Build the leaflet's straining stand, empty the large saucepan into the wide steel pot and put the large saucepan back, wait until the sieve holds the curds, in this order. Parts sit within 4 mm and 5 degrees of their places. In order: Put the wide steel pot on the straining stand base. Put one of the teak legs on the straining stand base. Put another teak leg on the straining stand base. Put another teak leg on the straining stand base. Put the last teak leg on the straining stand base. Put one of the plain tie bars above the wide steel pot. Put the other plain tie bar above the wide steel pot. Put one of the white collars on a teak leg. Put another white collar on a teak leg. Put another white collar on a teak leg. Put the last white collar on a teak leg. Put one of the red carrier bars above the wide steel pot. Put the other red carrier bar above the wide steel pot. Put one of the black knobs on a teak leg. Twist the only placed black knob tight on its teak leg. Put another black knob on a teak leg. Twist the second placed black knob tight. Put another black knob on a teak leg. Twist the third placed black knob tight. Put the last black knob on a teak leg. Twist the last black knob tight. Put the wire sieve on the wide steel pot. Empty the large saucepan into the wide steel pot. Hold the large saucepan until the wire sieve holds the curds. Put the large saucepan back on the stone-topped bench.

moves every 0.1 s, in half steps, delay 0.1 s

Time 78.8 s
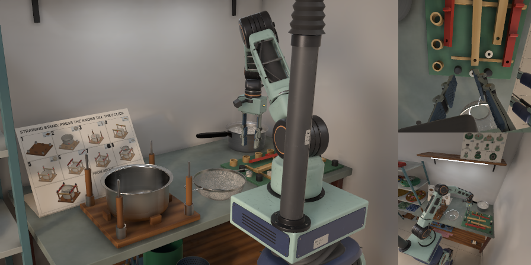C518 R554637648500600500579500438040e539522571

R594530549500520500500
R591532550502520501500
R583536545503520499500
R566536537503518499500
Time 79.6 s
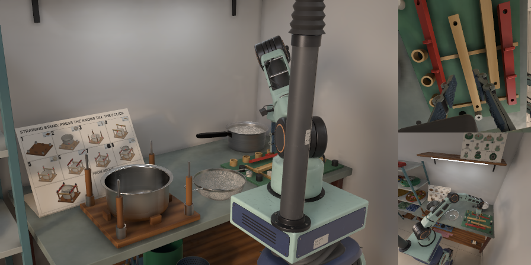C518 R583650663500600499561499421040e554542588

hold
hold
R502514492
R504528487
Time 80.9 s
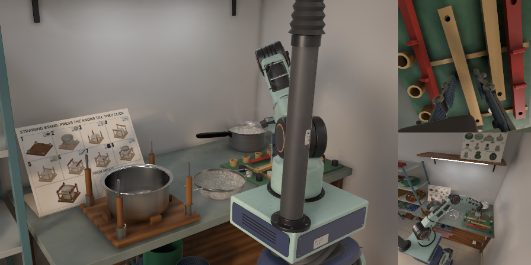C518 R583662661500600500561500421040e555546590

R500500500
hold
hold
hold
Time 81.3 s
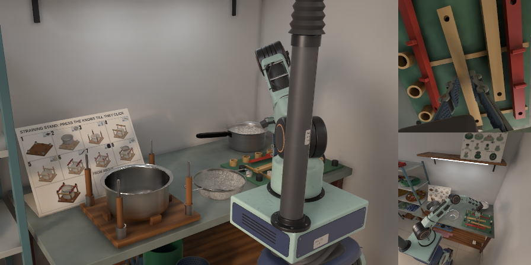C518 R583662661500600500561500421023e555546590

hold
hold
R500484500
R498464499
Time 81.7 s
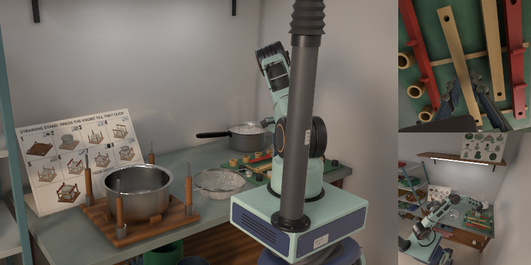C518 R583662661500600500561500421023e555546590

R491440496
R478424489
R457420479
R437426469497502501500
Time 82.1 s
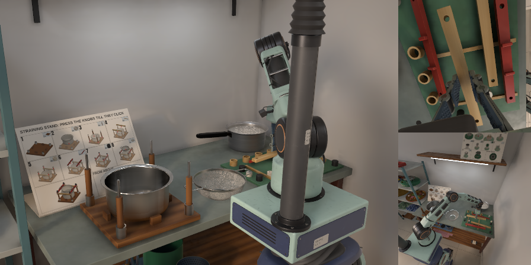C518 R580648660500600501561501421023e553539587

R423442462e448450456
R414456458e445454453
R407468454498500499500
R407472454
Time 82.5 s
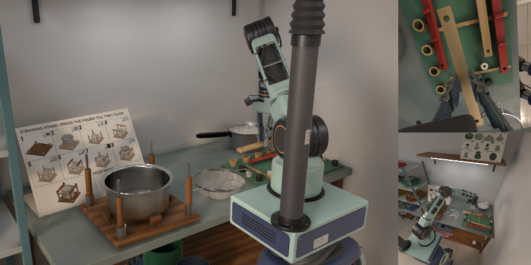C518 R563636651500600500560500420023e543527577

R407474454
R407474454500502500500
R407474454
R404474455
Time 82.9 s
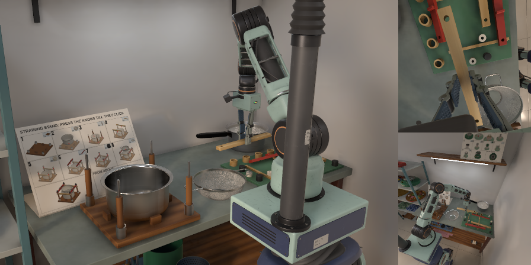C518 R542631642501600500559500420023e534519566

R404476455497500501500
R407476454
R407474454
R407474454500502500500
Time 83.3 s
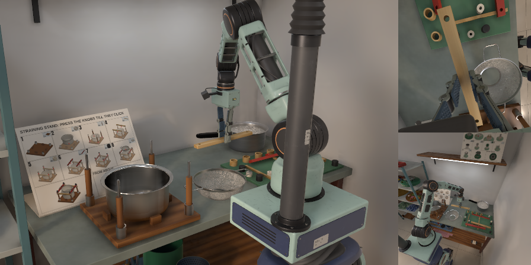C518 R522625632500600500559500420023e527514555

R407474454
R405474453
R404474455
R406474456
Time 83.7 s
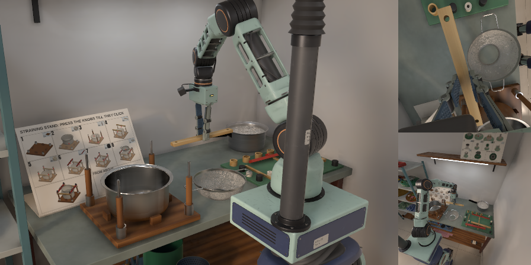C518 R501620622501600500559500419023e522511546

R407476454
R407474454
R407474454498502499500
R407474454
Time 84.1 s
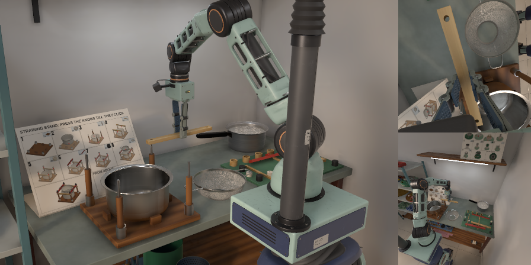C518 R481614613501600500558500419023e517511539

R407476454
R409476455
R407476454
R407476454
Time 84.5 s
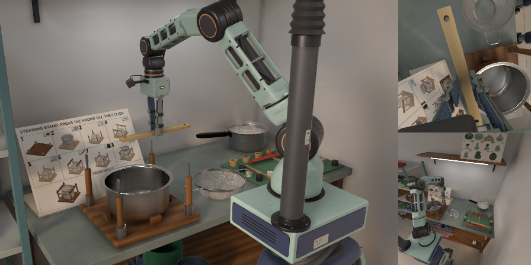C518 R460608603502600500558499418023e510514535

R405482453e457530483
R407494454500502500500
R419516460
R438534472
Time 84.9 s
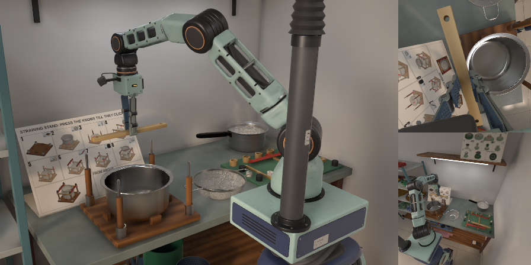C518 R440606593502600500557499418023e501520532

R465540485
R485534495
R498518499
hold
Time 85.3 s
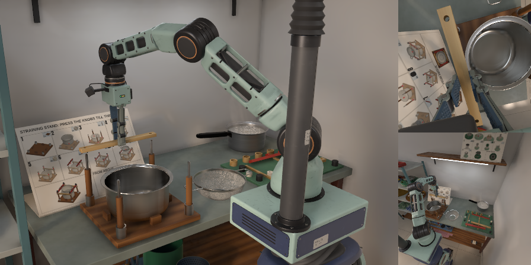C518 R433614590502600500557499418023e496526532

R500500500
hold
hold
R503502499502500501500
R503504499503500504500
